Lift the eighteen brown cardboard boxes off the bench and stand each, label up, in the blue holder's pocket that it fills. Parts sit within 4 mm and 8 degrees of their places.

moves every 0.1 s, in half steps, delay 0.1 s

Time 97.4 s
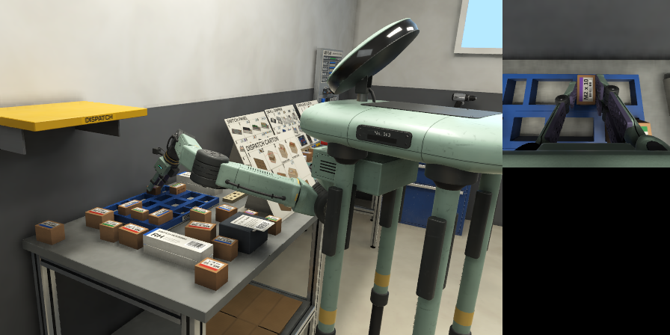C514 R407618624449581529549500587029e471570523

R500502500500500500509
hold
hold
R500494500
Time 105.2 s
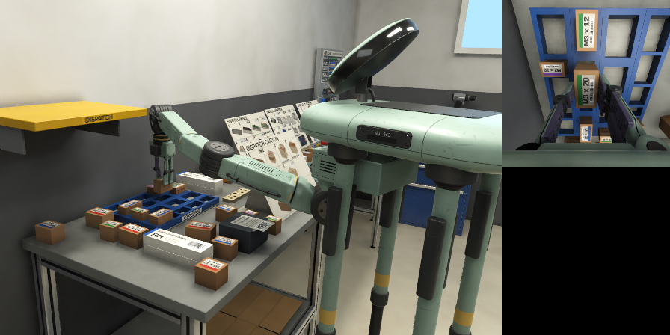C514 R418610612500600500587500451035e473572544

R500532500
R500528500
R500528500
R500526500
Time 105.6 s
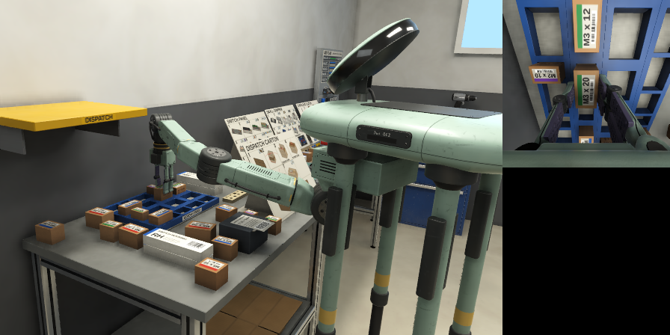C514 R418618612500600500587500451035e472575542

R500516500
hold
hold
R500500500500500500510
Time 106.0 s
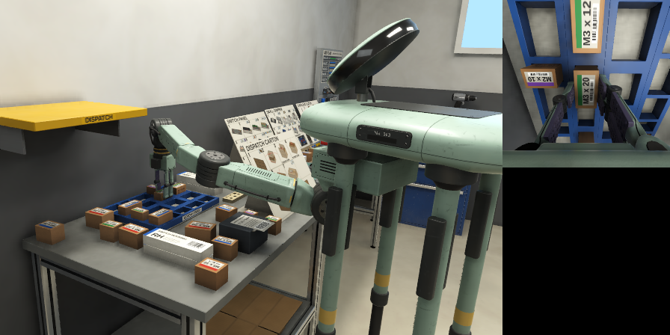C514 R418620612500600500587500451035e472576542

R500500500500500500509
hold
hold
R500488500
